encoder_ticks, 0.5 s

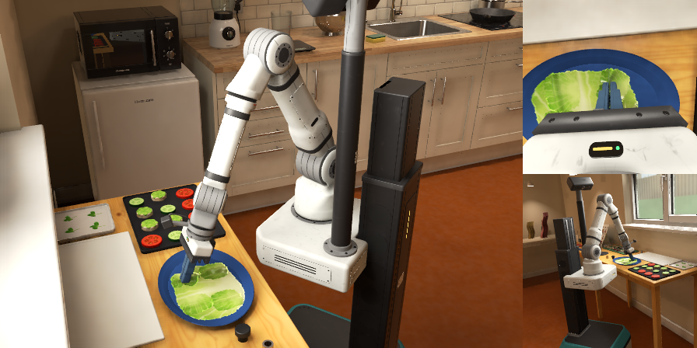R joints -74 25 130 -47 10 65, 215 438 23, 21 27 -94, 80 -59 0, 2. Torso joints 392. Base. Camera -535 1289 870, 47 -76 -45, -85 -52 -1
1208,2327,3528,1517,2157,2793,2,392,0,0,2048

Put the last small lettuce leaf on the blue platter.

1208,2328,3529,1509,2156,2801,37,392,0,0,2048
